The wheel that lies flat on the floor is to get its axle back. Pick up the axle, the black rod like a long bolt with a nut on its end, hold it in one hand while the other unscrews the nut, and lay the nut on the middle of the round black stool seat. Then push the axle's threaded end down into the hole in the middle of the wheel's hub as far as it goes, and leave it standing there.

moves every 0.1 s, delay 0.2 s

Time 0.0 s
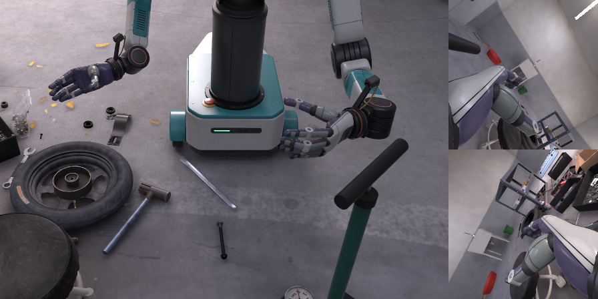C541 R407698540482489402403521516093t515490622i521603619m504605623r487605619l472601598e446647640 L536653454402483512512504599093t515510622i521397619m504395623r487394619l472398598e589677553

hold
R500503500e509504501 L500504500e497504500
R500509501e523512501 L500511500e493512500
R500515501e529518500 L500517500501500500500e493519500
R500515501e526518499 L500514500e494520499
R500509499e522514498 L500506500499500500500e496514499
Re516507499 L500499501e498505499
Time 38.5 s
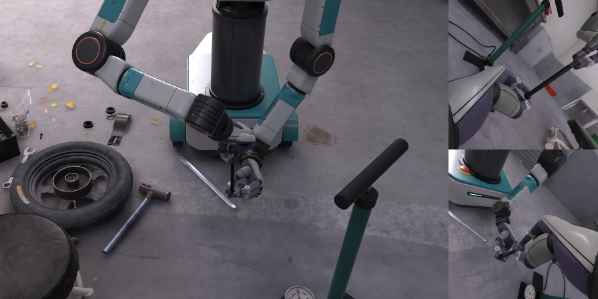C541 R513721502502600500574499567000t515535622i516561622m507533570r492529564l483531556e431666527 L514755504427502432432500573003t515462621i524434623m505454621r492471564l483469557e568690577

Li500499500m500499500r500500499
Lt500503500i501494500m500497500
Lt500507500i500492499m500490501r500500503l500500503
Lt500508500i500494499m500485501r499499507l500500504
Li499498499m501484502r499499505l500500509
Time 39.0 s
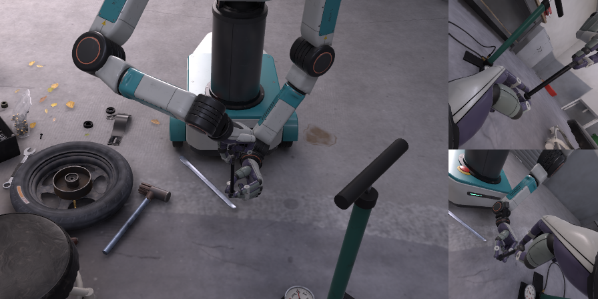C541 R513721502502600500574499567000t514535622i516561622m507533570r492529564l483531556e431666527 L514755504427502432432500573013t515467621i525428624m505449621r493471565l483469557e568690577

Li500501500m501489502r499500503l500501507
Lt500502501i500502500m501494501r500499503l500500506
L500498500t500498501i500501500m501500500r500498506l500498507
L500494500i500503500m500502500
L500489500i500504500
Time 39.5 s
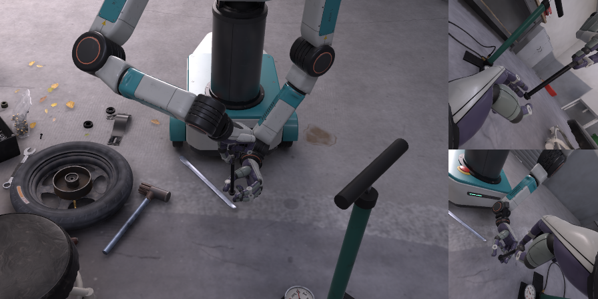C541 R513721502502600500574499567000t514535622i516561622m507533570r492529564l483531556e431666527 L514754504426502432432500574027t515472622i524427623m506433623r492469575l482469567e569690578

L500485500i500504500
L500482500i500505500e519498511
L500479500501500500500t500499499i499500500e520498511
L500477500t500500499i500503500
L501478499i500502500
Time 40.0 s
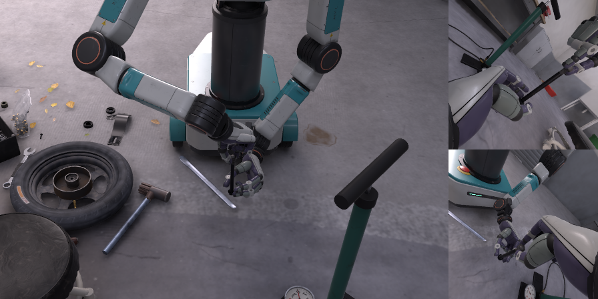C541 R513721502502600500574499567000t514535622i516561622m507533570r492529564l483531556e431666527 L514746503427503432432499573021t515470622i524433623m506435623r492468578l482468570e577689583

Rt504521491 L500483500t500501500
L500486500
L500488500
L500493500
hold
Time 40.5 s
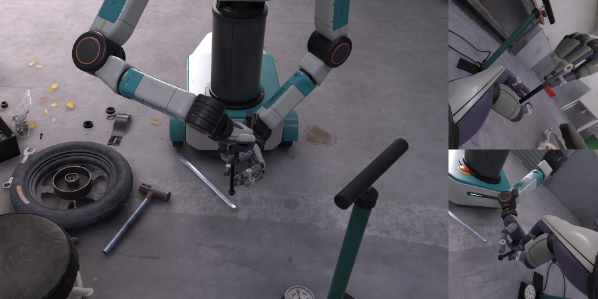C541 R513721502502600500574499567000t515535622i516561622m507533570r492529564l483531556e431666527 L514738503427503432432499573020t515470621i524435623m506435623r492468578l482468570e583688588

hold
hold
hold
L500500499499500500500
L501501499498500499500i500502500m500502500
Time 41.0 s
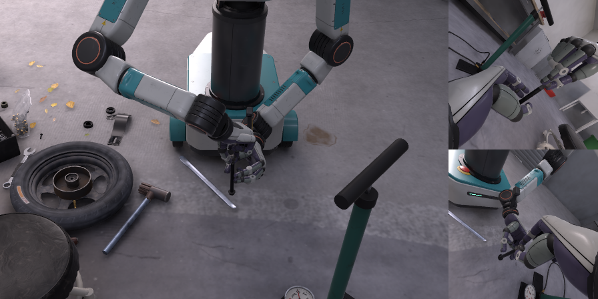C541 R513721502502600500574499567000t515535622i516561622m507533570r492529564l483531556e431666527 L514737503427503432432499574020t515470621i524435623m506435623r492468578l482468570e583688589

Lt500496501i500505500m500505500
Lm500505500
Lt500496500i500504499m500505500
Lt500495500i500504499m500505500
Lt500495500m500505500
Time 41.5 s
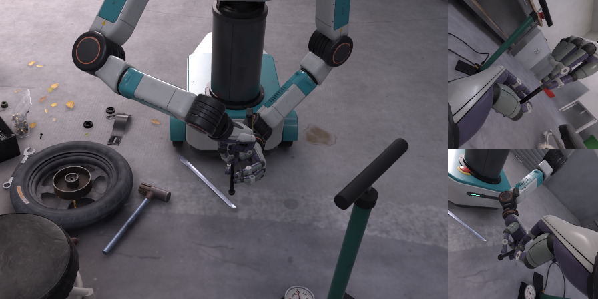C541 R513721502502600500574499567000t515535622i516561622m507533570r492529564l483531556e431666527 L515737503427502432432501574011t515466622i524440622m506441623r492468578l482468570e583688588

Lt500498500i500499500
Lt500500499i500499500m500500499
hold
hold
Lt500499500i500496501
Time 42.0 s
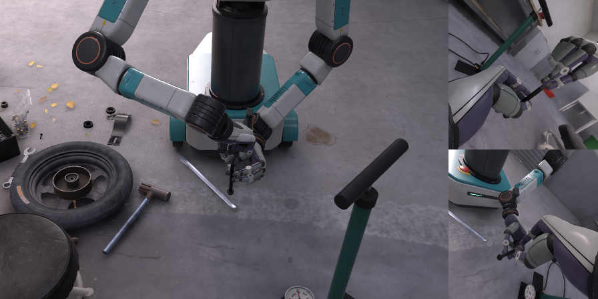C541 R513721502502600500574499567000t515535622i516561622m507533570r492529564l483531556e431666527 L515737503427502432432501574009t515466622i524441622m506442623r492468578l482468570e583688588

Lt500494499i500497501m500503499r500501499l500500499
Lt501489497i499500500m500506498r500501496l501501497
Lt501487495i499504499m500507497l501501496
Lt501489496m499508497r500501496l502501496
Lm499509496r500501496l502500496
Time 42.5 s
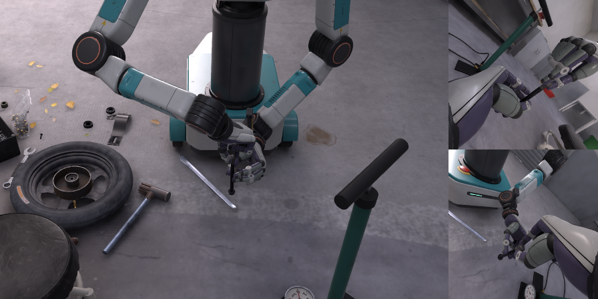C541 R513721502502600500574499567000t515535622i516561622m507533570r492529564l483531556e431666527 L515737503427502432432501574007t515463622i523439622m507442623r492469576l482468568e583688588

Lr500501496l501500496
Lr500501496l501501496
Lr500501496l501501496
R500499500500496500500t502516494i503485496 Lr500501496l501500496
R500499500500478500500t501506498i501495499r500500499 Lr500501496
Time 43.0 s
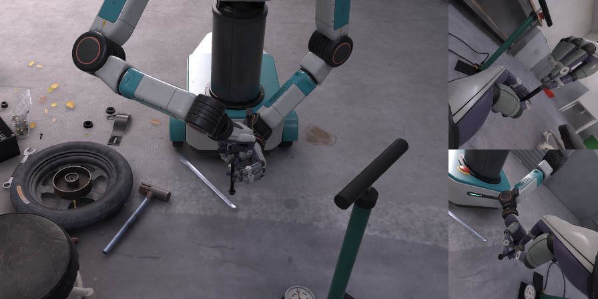C541 R513721502502600500574499567000t515535622i516561622m507533570r492529564l483531556e431666527 L515737503427502432432501574006t515463622i523441622m506442623r492471570l484470561e583688588

R500499501499460500500t500501500i500499500r499500500 Lr500501496l500500498
R500499500499451500500t500501500r499500500 Lr500500496l500500499
R500499500499449501500r500500499
R501499500499449501500r501500500e533485470
R501499500499449500500e530471463
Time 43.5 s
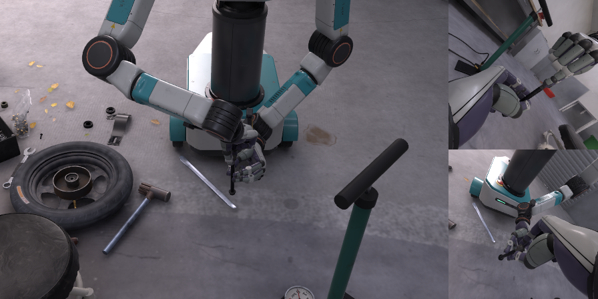C541 R513721502502600500523500597000t515532623i516562622m507533570r492529564l483531556e444663515 L515737503427502432432501573006t515463622i523441622m506442623r492471566l484470557e583688588

R500499500499450500500t500504499e529462462
R500499500499450501500i500498500e530461467
R500499500499450501500t500505499r499500499e531466473 L499499500
R499499500500453501500t501503499i500499500
R499499500500471500500t501499498i500503500
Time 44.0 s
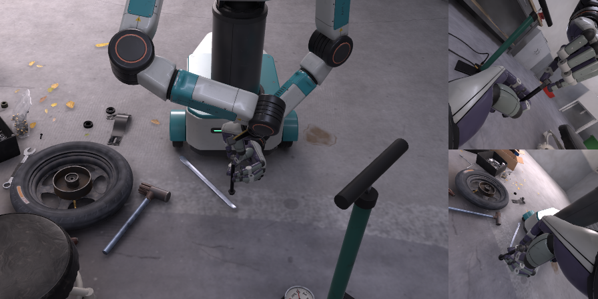C541 R513721502502600499433502574000t515533623i516562622m507533570r493529564l483530556e460645497 L515737503427502432432501573006t515463622i523441622m506443623r492471565l483469557e583688588

R500499501500490500500t500493498i499508500m500500503r500500503l500500505
R500500501t499491498i499511500m500502511r500499506
Rt499492499i499507500m500501507r499501509l500501509
Rt500497501i500502500m500500508l500501506
R500499500500504500500t500497501i500502500m499501506
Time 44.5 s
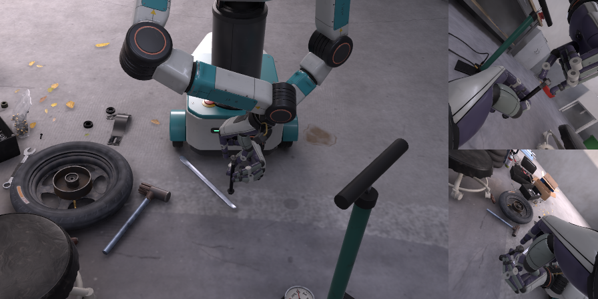C541 R513721502501600500411501546012t515525621i515570623m507533577r492528569l483530561e463643496 L514737503427502432432501573006t515463622i523440622m506443623r492471565l483469557e583688588

R500499500500523500500t500496501i500504500r500501503l500501502e491502503
R500500500501544500500i500504500m500501503r500501503l500501502
R500500500501554500500m500501503r500501503l500501502
R499500500501556500500m500501503l500501504e465510512
R500499500501556499500
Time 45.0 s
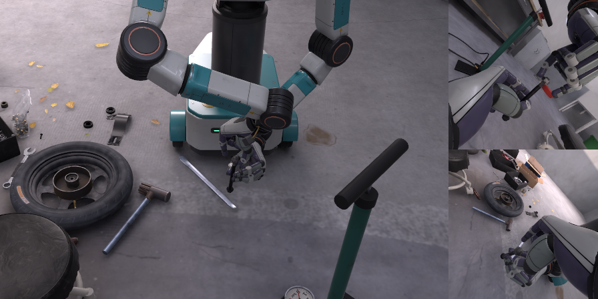C541 R513721502501600500440501580020t515520622i515575623m506535584r492531576l482532567e456646499 L514737503427502432432501574006t516463622i523440622m506443623r492471565l483469557e583688588

R500499500501555499500m500501501l500500503
R499500500501555500500e456506522
R500500500501556500500
R500499500500556499500
R499499501500555499500e456502531
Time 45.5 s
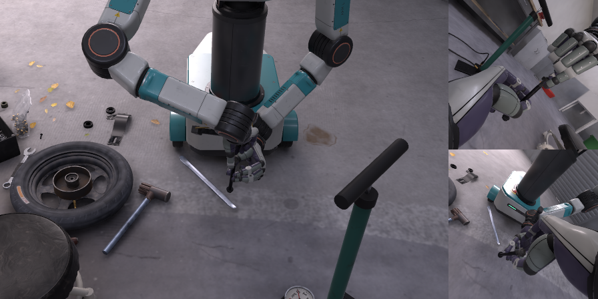C541 R513721502501600500539500592022t515519622i515576623m506536587r492531578l482532570e434650509 L514737503427502432432501573006t516463622i523440622m506443623r492471565l483469557e583688588

R500499501500555499500
R501499501501555499500e468511540
R501499501501552499500e477524550
R500499501500550499500
R500499501499549500500
